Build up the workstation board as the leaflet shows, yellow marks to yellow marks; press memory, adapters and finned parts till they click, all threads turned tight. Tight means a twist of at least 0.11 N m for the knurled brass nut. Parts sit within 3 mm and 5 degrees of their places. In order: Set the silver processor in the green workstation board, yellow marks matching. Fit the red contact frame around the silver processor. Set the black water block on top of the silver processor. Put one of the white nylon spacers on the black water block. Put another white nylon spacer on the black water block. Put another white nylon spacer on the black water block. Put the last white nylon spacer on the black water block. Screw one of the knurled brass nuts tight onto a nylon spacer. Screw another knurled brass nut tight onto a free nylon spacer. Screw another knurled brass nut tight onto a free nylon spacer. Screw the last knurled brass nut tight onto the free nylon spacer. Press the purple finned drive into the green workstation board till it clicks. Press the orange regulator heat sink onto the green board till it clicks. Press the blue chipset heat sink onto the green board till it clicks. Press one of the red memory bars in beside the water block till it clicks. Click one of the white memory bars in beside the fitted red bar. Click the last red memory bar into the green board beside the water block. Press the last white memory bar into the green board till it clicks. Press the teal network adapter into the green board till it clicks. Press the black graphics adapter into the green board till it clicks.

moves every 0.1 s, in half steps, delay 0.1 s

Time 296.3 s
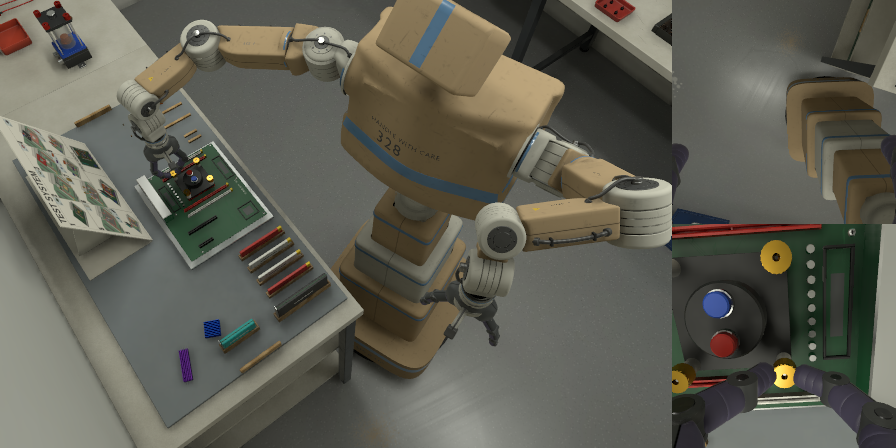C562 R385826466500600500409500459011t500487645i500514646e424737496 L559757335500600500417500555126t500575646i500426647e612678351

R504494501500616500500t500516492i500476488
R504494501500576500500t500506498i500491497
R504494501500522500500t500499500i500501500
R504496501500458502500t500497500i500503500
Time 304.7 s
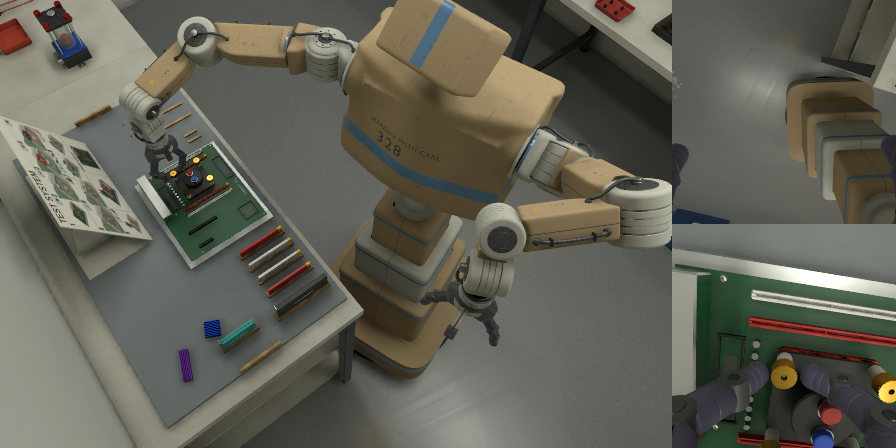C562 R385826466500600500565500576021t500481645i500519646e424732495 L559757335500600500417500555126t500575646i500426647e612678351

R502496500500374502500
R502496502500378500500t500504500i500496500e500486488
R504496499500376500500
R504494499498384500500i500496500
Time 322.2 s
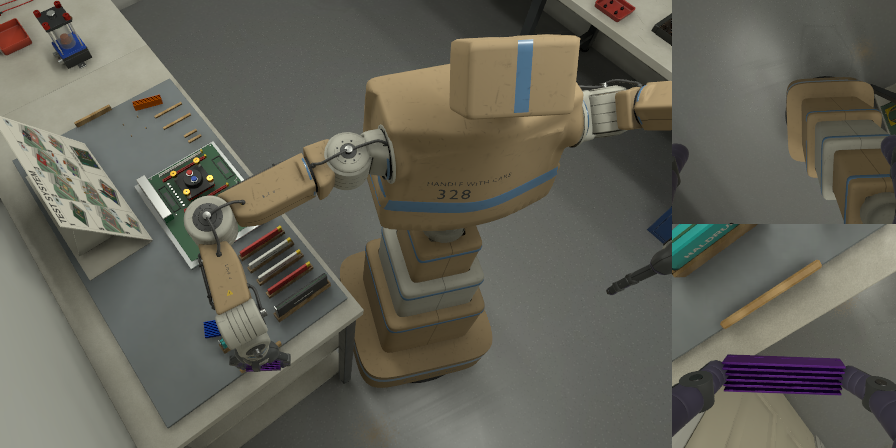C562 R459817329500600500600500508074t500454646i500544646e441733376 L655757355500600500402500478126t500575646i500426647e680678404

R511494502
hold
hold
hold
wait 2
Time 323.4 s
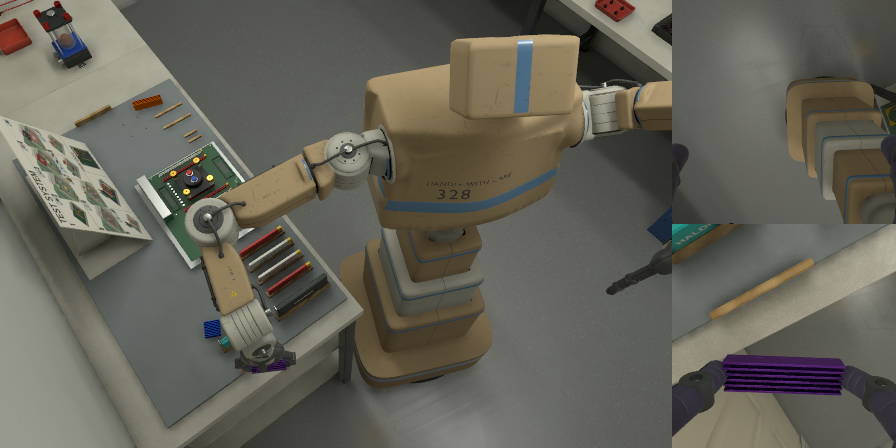C562 R461817328500600500599500512074t500454646i500544646e441733375 L655757355500600500402500478126t500575646i500426647e680678404

B497500472
B495501457
B495501445
B494501434
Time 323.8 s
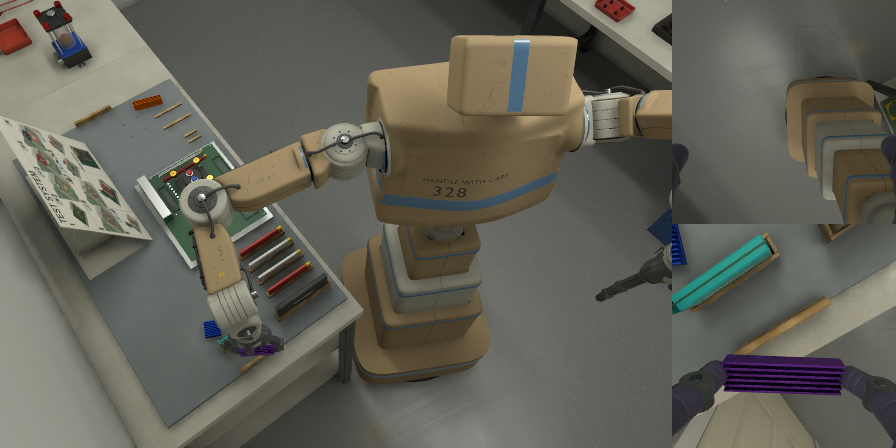C562 R451817341500600500600500503074t500454646i500544646e438733386 L647757349500600500401500487126t500575646i500426647e678678398

B493501429
B492502425
B492502426
B493501429
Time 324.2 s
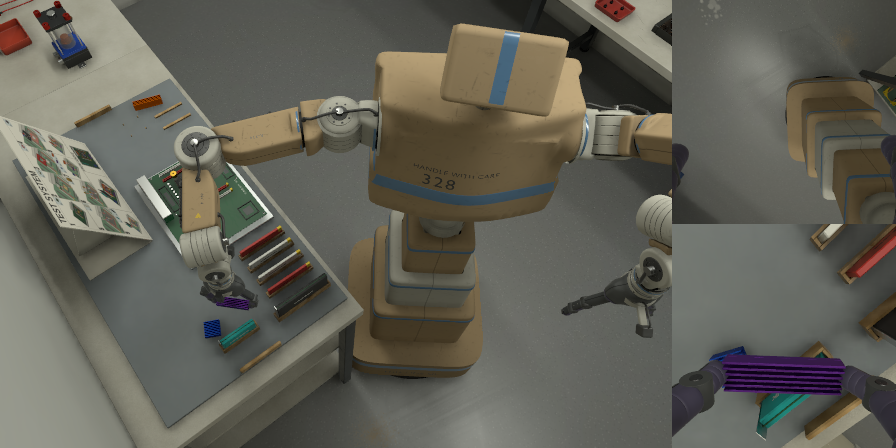C562 R435817371500600499598500482074t500454646i500544646e431733417 L629757338500600500400500508126t500575646i500426647e669678380

B494501433
B495501444
B496500457
B497500471
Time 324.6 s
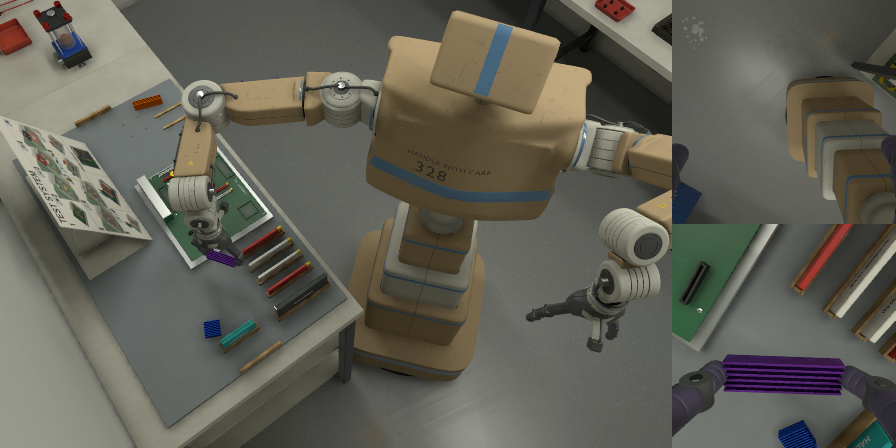C562 R427817399500600499594500465074t500454646i500544646e431733447 L611757332500600500403500526126t500575646i500426647e657678365

B498500485
B500500491
B503498483
B505496468
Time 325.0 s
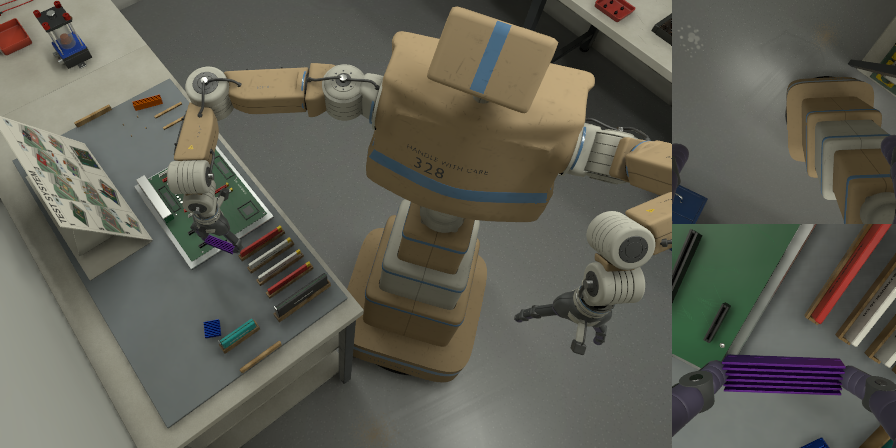C562 R425817407500600499592500460074t500454646i500544646e432733456 L606757331500600500405500531126t500575646i500426647e653678361

R498498502502500500500 B507494454
B508492443
B510491433
B510490427
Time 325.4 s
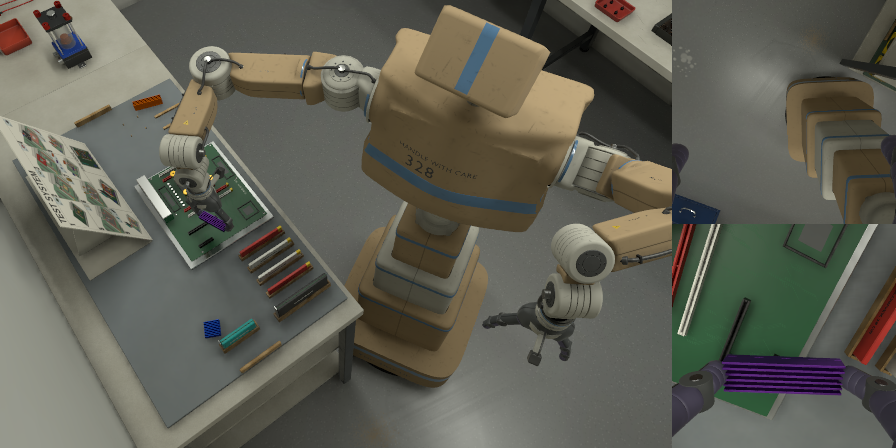C562 R418817427500600500585500447074t500454646i500544646e432733471 L586757325500600500410500544126t500575646i500426647e639678350

B511490425
B511490426
B510490432
B508491438
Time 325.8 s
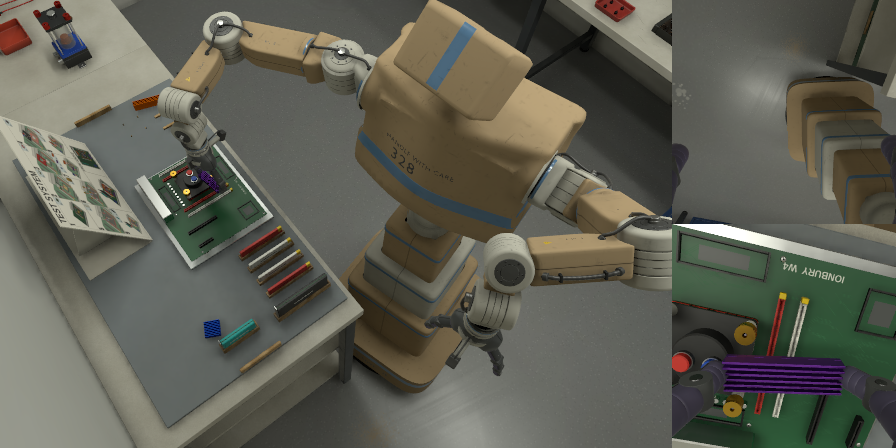C562 R414817458500600500572500430074t500454646i500544646e437733498 L556757322500600500422500562126t500575646i500426647e614678335

B507493448
B506495461
B503497477
hold
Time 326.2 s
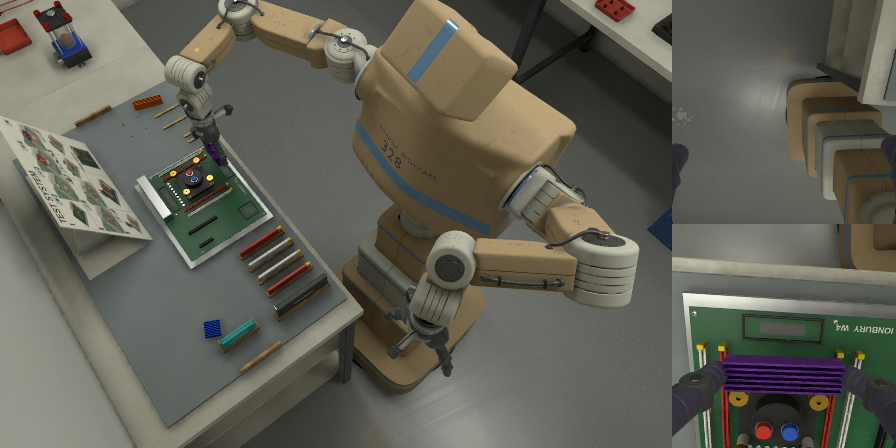C562 R415817478500600500561500421074t500454646i500544646e445733517 L537757324500600500431500573126t500575646i500426647e594678328

hold
hold
hold
hold
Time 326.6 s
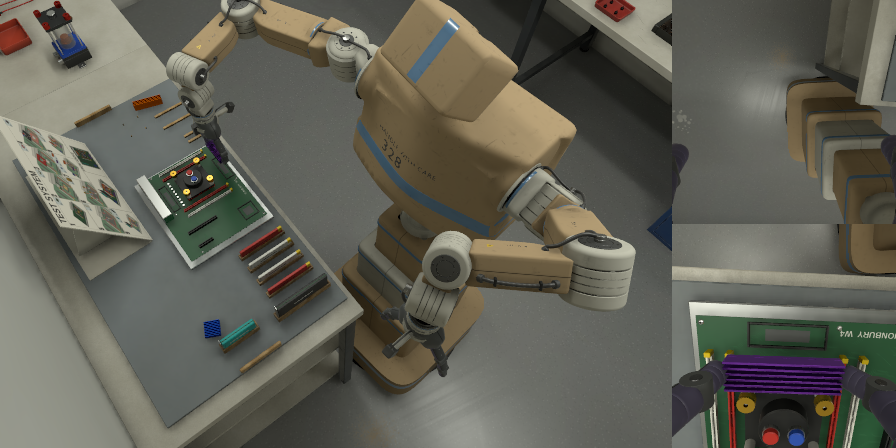C562 R415816479500600500561500421074t500454646i500544646e446733519 L536757324500600500432500573126t500575646i500426647e592678328

hold
hold
R504504499
R506514499
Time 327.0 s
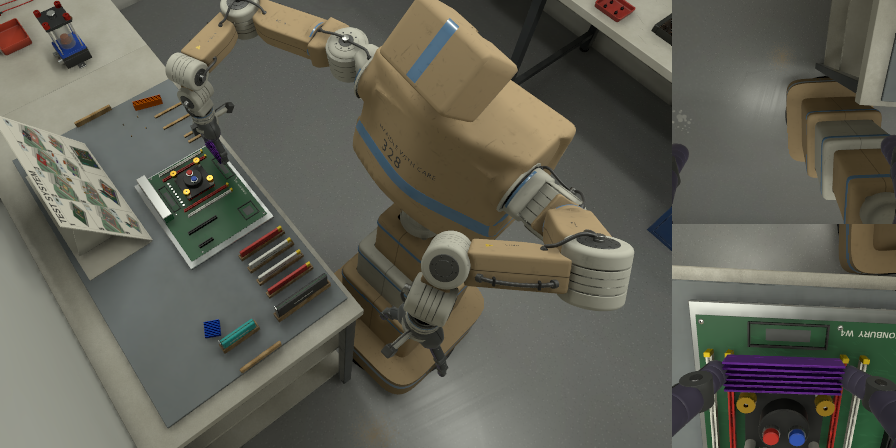C562 R415817479500600500561500421074t500454646i500544646e445733518 L536757324500600500432500573126t500575646i500426647e592678328

R508532500
R508546500
R508552500
R508548499498502502500
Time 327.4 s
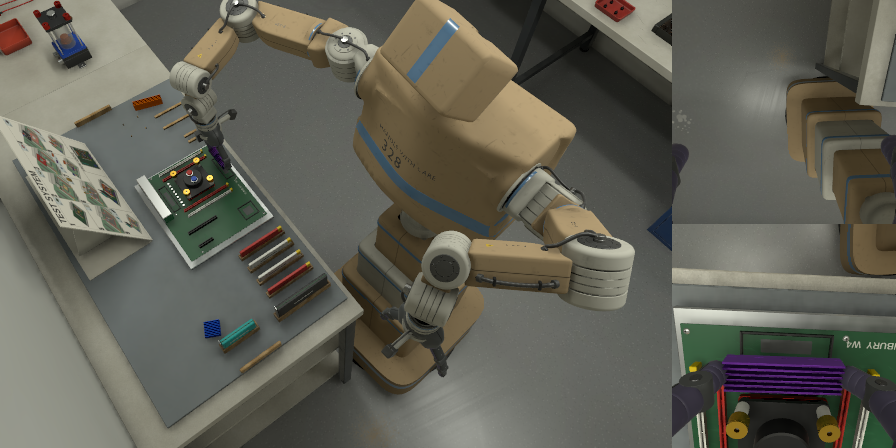C562 R416825479500600500561500421074t500454646i500544646e445735518 L536757324500600500432500573126t500575646i500426647e592678328

R506534499
R504518499
hold
hold
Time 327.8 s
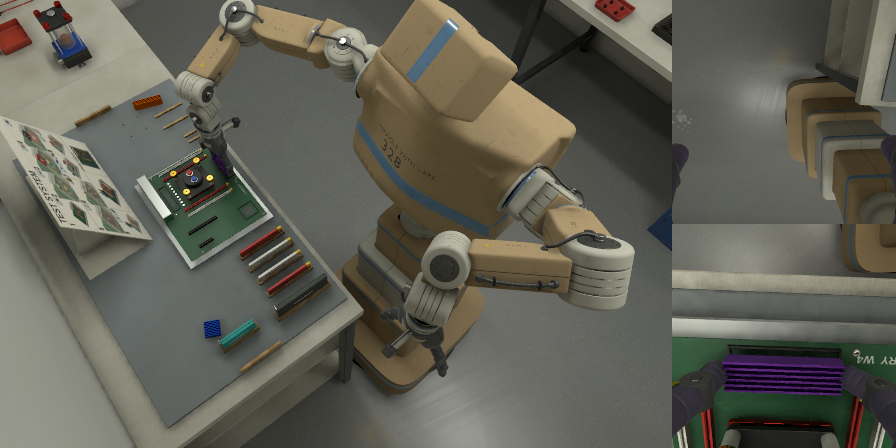C562 R417832479500600500560500420074t500454646i500544646e445737517 L536757324500600500432500573126t500575646i500426647e592678328

hold
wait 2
R504500501
R504502501500500498500
R502504502
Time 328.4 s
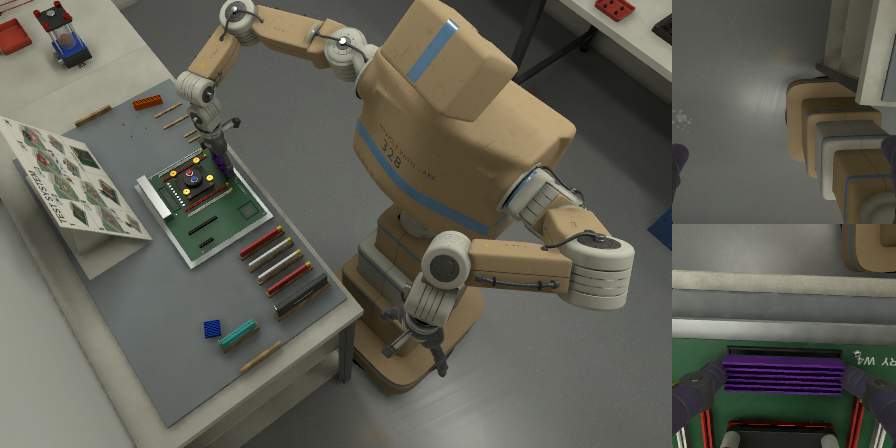C562 R417832479500600500560500420074t500454646i500544646e445737517 L536757324500600500432500573126t500575646i500426647e592678328

R502506500
R502508500
R504508499
R504504501
